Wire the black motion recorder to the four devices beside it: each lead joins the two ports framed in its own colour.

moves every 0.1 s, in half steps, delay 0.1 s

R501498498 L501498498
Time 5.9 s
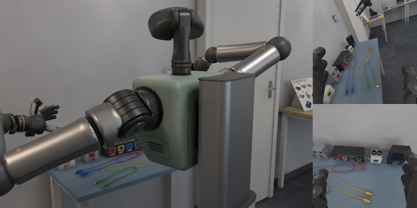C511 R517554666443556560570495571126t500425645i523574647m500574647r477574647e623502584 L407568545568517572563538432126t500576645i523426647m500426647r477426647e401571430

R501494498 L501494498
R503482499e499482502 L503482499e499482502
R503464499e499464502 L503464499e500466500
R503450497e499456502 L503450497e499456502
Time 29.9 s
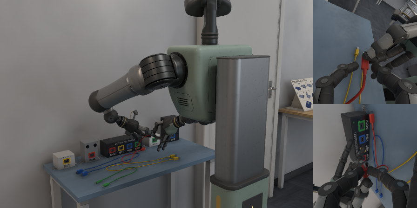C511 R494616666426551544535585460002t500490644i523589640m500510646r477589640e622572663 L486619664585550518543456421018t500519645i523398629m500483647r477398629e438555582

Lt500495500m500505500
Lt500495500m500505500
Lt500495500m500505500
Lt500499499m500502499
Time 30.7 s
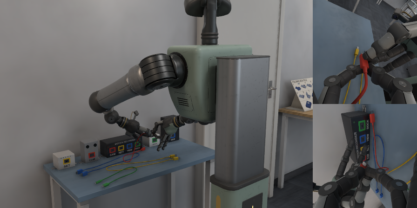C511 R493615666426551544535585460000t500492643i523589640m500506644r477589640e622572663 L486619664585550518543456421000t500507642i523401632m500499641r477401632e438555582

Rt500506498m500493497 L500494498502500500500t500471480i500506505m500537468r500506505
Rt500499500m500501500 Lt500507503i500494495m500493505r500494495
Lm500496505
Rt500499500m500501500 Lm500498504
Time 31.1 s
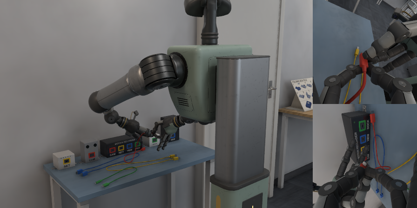C511 R494616666426551544535585460000t500491644i523589640m500507645r477589640e622572663 L486619664585550519543457421000t500509643i523400632m500496644r477400632e438555581

Rt500499500m500501500 Lt500501501i500498498m500501500r500498498
Rt500498500m500502500 Lt500483492i500503503m500524485r500503503
Rt500493500i500502499m500506500r500502499 Lt500469481i500506505m500542465r500506505
Rt500487500i500507495m500512501r500507495 Lt500465474i500506505m500545455r500506505
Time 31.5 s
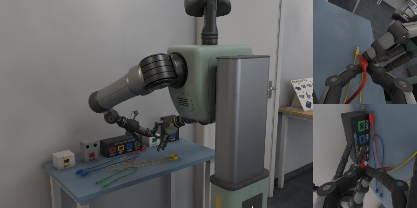C511 R494616666426551544535585460003t500488644i523589640m500509645r477589640e622572663 L486619664585550519543457421000t500509643i523400632m500497644r477400632e438555581

Rt500482501i500509493m500515502r500509493 Lt500468478i500506505m500543461r500506505
Rt500483501m500513502 Lt500474483i500506505m500538469r500506505
Rt500491501i500504497m500508501r500504497 Lt500479488i500507505m500533476r500507505
Rt500498500i500504497r500504497 Lt500504502i500492493m500498502r500492493
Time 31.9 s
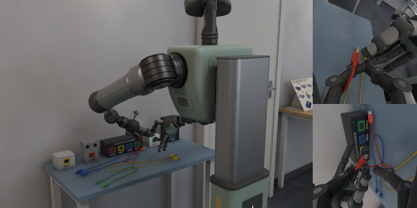C511 R494616666426551544535585460035t500471645i523595636m500524647r477595636e622572663 L486619664585550518543457421000t500508642i523407638m500497644r477407638e438555581

Rt500501500i500504497r500504497 Lt500501502m500501502
Ri500504496r500504496 Lt500500502m500502502
Ri500504496r500504496 Lt500497501m500504500
Lt500496500m500505499
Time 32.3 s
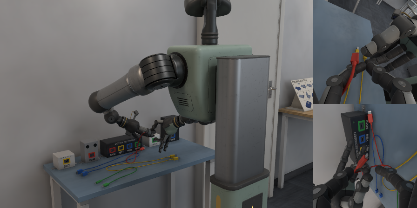C511 R493616666426551544535585460036t500472645i523598634m500526647r477598634e622572663 L486619664585550518543456421000t500510645i523398629m500496648r477398629e438555581

R502498496 Lt500494500
Lt500493499
R502498496i500504497r500504497 Lt500493499
Lt500490495i500501501m500516492r500501501
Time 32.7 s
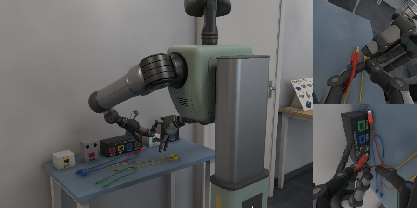C511 R494616666426551544535585460036t500472645i523597634m500526647r477597634e622572663 L486619664585550518543456421000t500508646i523397629m500495648r477397629e438555581

Lt500475485i500505504m500538474r500505504
Ri500504496r500504496 Lt500464473i500506505m500551452r500506505
Lt500462470i500506505m500553445r500506505
Ri500504497r500504497 Li500506505m500553445r500506505
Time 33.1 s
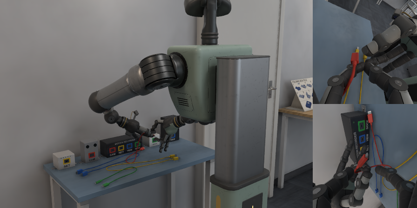C511 R494616666426551544535585460036t500472645i523599632m500526647r477599632e622572663 L486619664585550518543456421000t500505644i523402633m500495648r477402633e438555581

Ri500503498r500503498 Li500506505r500506505
Ri500504497r500504497 Li500507505r500507505
Ri500501499r500501499 Li500507504r500507504
Li500504503r500504503
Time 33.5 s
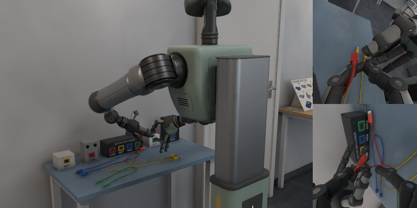C511 R494616666426551544535585460036t500472645i523602630m500526647r477602630e622572663 L486619664585550518543456421000t500504644i523410639m500495648r477410639e438555581

Li500505503r500505503
Li500506503r500506503
Li500502501r500502501
Li500502501r500502501
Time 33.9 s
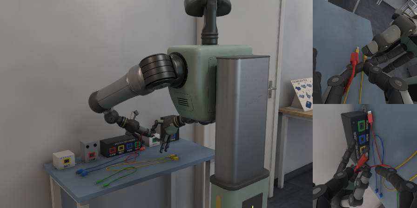C511 R494616666426551544535585460036t500472645i523602629m500526647r477602629e622572663 L486619664585550518543456421000t500504644i523415642m500495648r477415642e438555581

Li500503502r500503502
Li500503502r500503502
Li500502501r500502501
hold
Li500499499r500499499
Li500501500r500501500
hold
Li500502501r500502501
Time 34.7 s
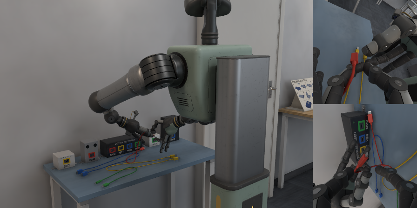C511 R494616666426551544535585460036t500472645i523602629m500526647r477602629e622572663 L486619664585550518543456421000t500504644i523421645m500495648r477421645e438555581

Li500503501r500503501
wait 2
Lt500471479i500497498m500547457r500497498
Lt500493493i500487493m500521484r500487493
Lt500517500i500478486m500488497r500478486
Lt500522501i500482489m500479499r500482489
Li500487490r500486490
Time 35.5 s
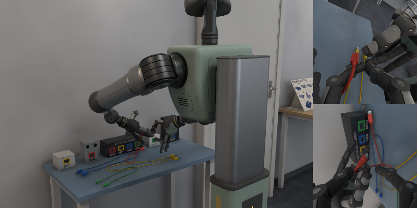C511 R494616666426551544535585460036t500472645i523602629m500526647r477602629e622572663 L486619664585550518543456421000t500511643i523407636m500493645r477407636e438555581

hold
hold
hold
Li500498498
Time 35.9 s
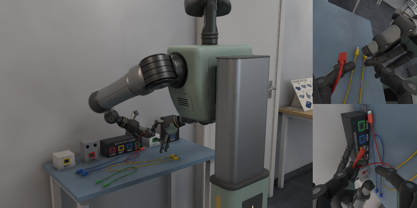C511 R494616666426551544535585460036t500472645i523602629m500526647r477602629e622572663 L486619664585550518543456421034t500527645i523402633m500475646r477398630e438555581

hold
Li500495496
hold
L496494496
L488486493
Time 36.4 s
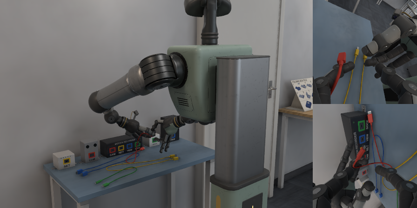C511 R494616666426551544535585460036t500472645i523602629m500526647r477602629e622572663 L486618664585550518543456421035t500527645i523399631m500475646r477398630e438555581

L473474490i500498498
L457462485502498502500e471470484
L446464472506492506500e450482442
L439476455509484515500i500498498e439504401
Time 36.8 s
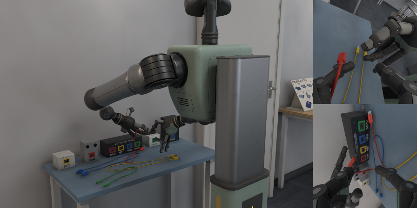C511 R494616666426551544535585460036t500472645i523602629m500526647r477602629e622572663 L478612662583552522546459421035t500527645i523399631m500475646r477398630e431551575

L436488441512474521500e442526369
L441496437514470525500i500497497e459530356
L441502435516468527500e469520355
L445502438516468527500e478506364
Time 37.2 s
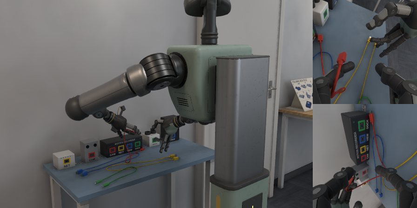C511 R494616666426551544535585460036t500472645i523602629m500526647r477602629e622572663 L464612649565562543568477430035t500527645i523399631m500474646r477398630e421556544

L445504438516468527500e486494367
L445506438518468527500m500499500e494486373
L447506438518468525500
L445506438516466525500
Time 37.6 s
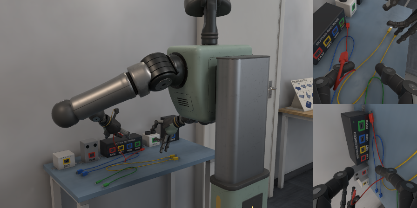C511 R494616666426551544535585460036t500472645i523602629m500526647r477602629e622572663 L451613636539567564585501448036t500527645i523399631m500474646r477398630e419553516

L445506438516468527500
L444506440518468527500
L446506440518468527500
L448506444516468527500
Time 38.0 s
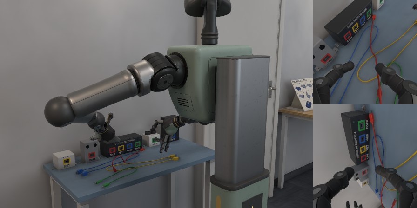C511 R494616666426551544535585460036t500472645i523602629m500526647r477602629e622572663 L438614623508563577592524470036t500527645i523399631m500474647r477398630e422545496

L456506451512472523500
L469504466509480515500
L485502483505490508500
L496500494
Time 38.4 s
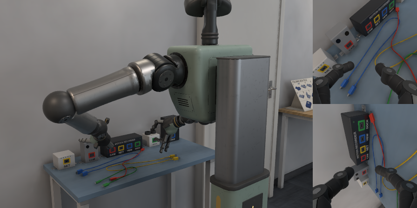C511 R494616666426551544535585460036t500472645i523602629m500526647r477602629e622572663 L430616616489558581592537486036t500527645i523399631m500474647r477398630e424541489

hold
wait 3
L502498500
L502498502
hold
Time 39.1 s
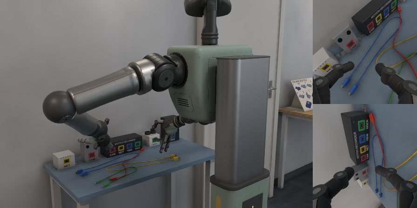C511 R494616666426551544535585460036t500472645i523602629m500526647r477602629e622572663 L430616616489557581592537486036t500527645i523399631m500474647r477398630e424541489

hold
hold
R506498502490508505500
R512498505475516514500
R521498512456528525500
